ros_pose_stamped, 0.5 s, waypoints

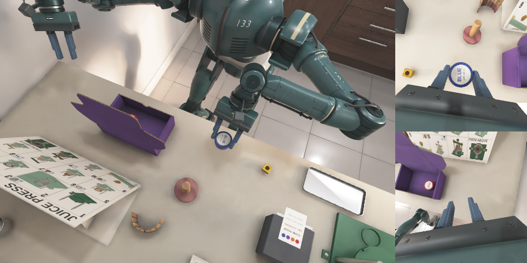R 501 -352 1064, 41 29 -86, 56 -83 -1, 33. L 433 194 978, 52 2 -86, 4 -100 0, 52. Base. Camera 714 274 1604, -37 -23 -90, -56 83 2
right_pose: {position: {x: 0.5010, y: -0.3521, z: 1.0637}, orientation: {x: -0.922, y: -0.283, z: -0.250, w: 0.083}}
right_gripper: {position: 0.0327}
left_pose: {position: {x: 0.4333, y: 0.1941, z: 0.9778}, orientation: {x: -0.963, y: -0.017, z: -0.269, w: 0.003}}
left_gripper: {position: 0.0521}
base: {forward: 0.0000, left: 0.0000, turn_left: 0.000}

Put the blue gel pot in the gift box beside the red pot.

right_pose: {position: {x: 0.5009, y: -0.3522, z: 1.0637}, orientation: {x: -0.922, y: -0.283, z: -0.251, w: 0.084}}
left_pose: {position: {x: 0.4830, y: 0.0127, z: 0.9966}, orientation: {x: -0.962, y: -0.020, z: -0.271, w: 0.002}}
left_gripper: {position: 0.0414}
base: {forward: 0.0000, left: 0.0001, turn_left: 0.000}
